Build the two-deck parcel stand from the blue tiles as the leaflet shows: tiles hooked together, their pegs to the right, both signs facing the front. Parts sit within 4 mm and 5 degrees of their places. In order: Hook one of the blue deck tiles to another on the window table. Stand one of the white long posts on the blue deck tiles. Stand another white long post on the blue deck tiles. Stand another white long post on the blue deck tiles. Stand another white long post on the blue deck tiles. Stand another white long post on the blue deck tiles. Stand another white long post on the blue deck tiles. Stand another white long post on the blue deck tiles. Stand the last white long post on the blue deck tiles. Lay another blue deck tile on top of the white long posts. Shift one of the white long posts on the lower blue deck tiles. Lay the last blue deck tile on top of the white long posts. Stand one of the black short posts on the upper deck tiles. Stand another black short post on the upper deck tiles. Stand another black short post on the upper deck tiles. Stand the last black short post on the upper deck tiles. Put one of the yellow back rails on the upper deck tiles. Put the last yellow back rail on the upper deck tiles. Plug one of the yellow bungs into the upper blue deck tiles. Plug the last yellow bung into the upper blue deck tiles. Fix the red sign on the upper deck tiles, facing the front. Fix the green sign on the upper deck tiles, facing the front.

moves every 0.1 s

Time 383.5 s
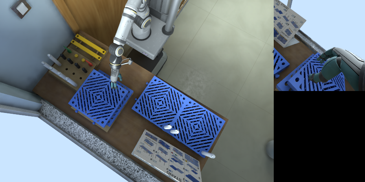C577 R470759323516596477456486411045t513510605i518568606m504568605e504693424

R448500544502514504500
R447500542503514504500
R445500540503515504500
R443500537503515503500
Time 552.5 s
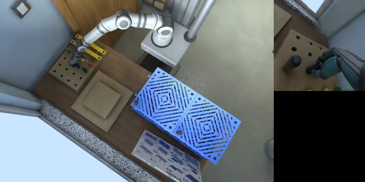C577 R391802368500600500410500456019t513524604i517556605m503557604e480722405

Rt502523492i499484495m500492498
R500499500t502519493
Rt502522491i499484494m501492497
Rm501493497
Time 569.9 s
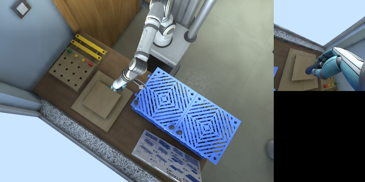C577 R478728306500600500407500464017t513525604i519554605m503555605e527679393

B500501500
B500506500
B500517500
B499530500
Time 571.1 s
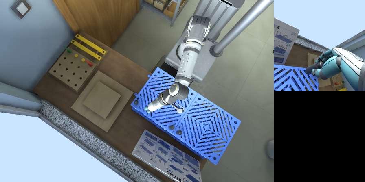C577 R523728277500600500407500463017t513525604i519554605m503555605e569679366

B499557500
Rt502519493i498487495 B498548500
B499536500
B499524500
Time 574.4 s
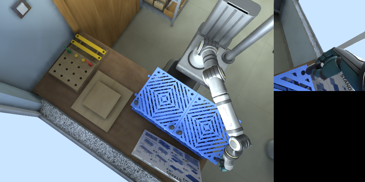C577 R610745213500600500493500400017t513524604i517554605m503554604e592705316

hold
hold
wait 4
R499498501
hold
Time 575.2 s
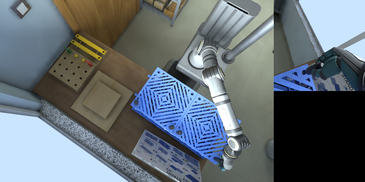C577 R610745213500600500493500400017t513524604i517554605m503554604e592705316

hold
hold
R500504500
R501509500
R502512501
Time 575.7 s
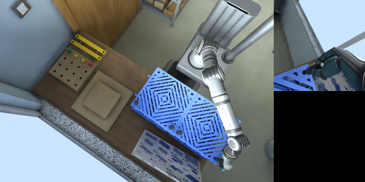C577 R610746213500600500493500400017t513524604i517554605m503554604e592705316

R501512501
R500510501
R499510501
hold
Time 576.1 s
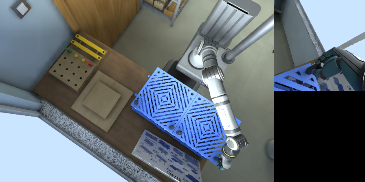C577 R611750213500600500493500400017t513524604i517554605m503554604e591705316

R499503500
hold
hold
hold
R499502501t501514496i500491497m501494498
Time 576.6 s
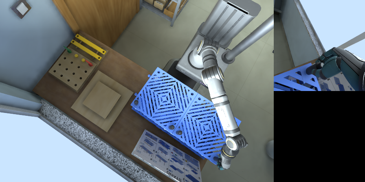C577 R611751213500600500493500400017t513524604i517554605m503554604e591705316

R499505502t500505499i500497499m500498499
R498506502t500499500i500501500m500501500
Rt500499500
R499501501t500499500i500502500m500502500
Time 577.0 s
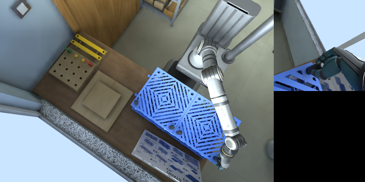C577 R611753214500600500493500400020t513522604i518556605m503556605e591705316

R499499500t500498500i500502500m500503500
R499491500t500494500i500506500m500506500
R499480500t500488500i500511500m500511500
R500468501t500490500i500510500
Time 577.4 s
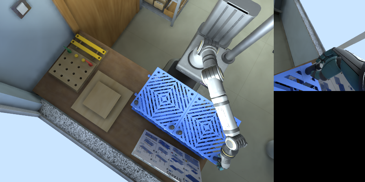C577 R611751213500600500493500400031t513517605i518561605m503562605e591705316

R499463503
R499467508
R499475514m500501501
R498485519e489482517
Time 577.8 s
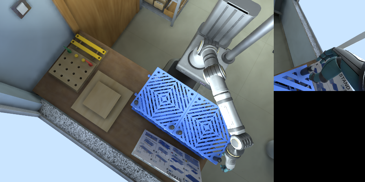C577 R611740215500600500493500400044t513511604i518568605m503568605e592702318

R498493521
R498498516
R499500509500500500500
hold
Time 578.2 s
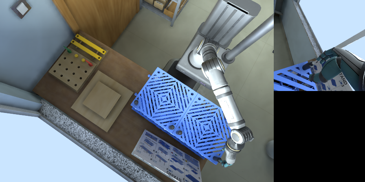C577 R610738221500600500493500400045t513510604i518568605m503568606e589697323

hold
hold
hold
B499494500
B498484500
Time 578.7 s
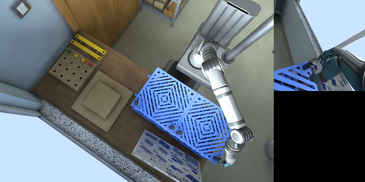C577 R610738221500600500493500400045t513510604i518568605m503568606e588697324

B496472501
B494461501
B492451501
B491442501
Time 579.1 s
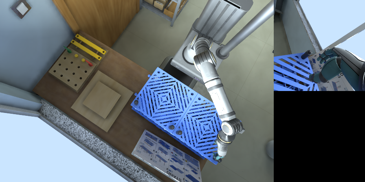C577 R600738231500600500493500400045t513510604i518568605m503568606e577697334

B490436501
B489432501
B489430501
B489430501
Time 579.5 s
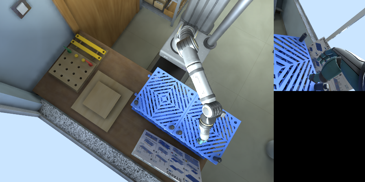C577 R580738250500600500493500400045t513510604i518568605m503568606e558697352

B490432501
B490437501
B491444501
B492452501
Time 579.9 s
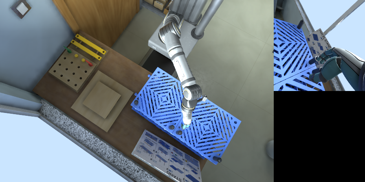C577 R563738266500600500493500400045t513510604i518568605m503568606e539697370

B494462501
B496474501
B498486500
hold
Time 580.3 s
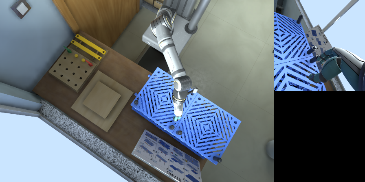C577 R552738276500600500494500400045t513510604i518568605m503568606e530697378

hold
hold
hold
R499497501
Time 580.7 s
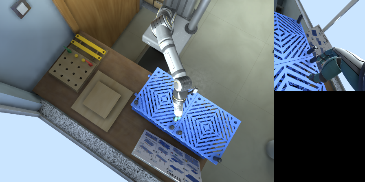C577 R553738276500600500494500400045t513510604i518568605m503568606e530697378

R499489501
R499480501
R499474501
R499474500
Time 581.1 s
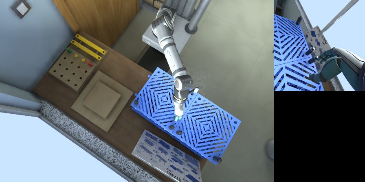C577 R553733276500600500494500400045t513510604i518568605m503568606e531697378

R500482500
hold
hold
hold
R498499501
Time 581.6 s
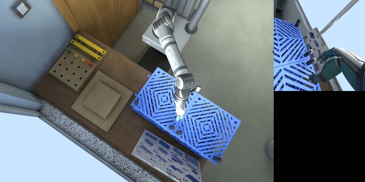C577 R553729276500600500494500400045t513510604i518568605m503568606e533697377

R491501501501500500500
R474504504503502501500
R447508508505504502500
R416512516508506502500e477498511
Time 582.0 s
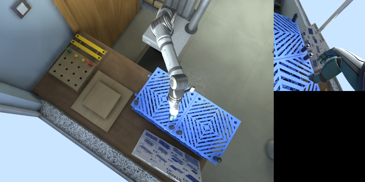C577 R542731277499600504491504400045t513510604i518568605m503568606e530697377

R388515528511507501500e470497516
R365517544512509500500e465496522
R349516563512511498500e460496529
R341514586511512496500e459496536
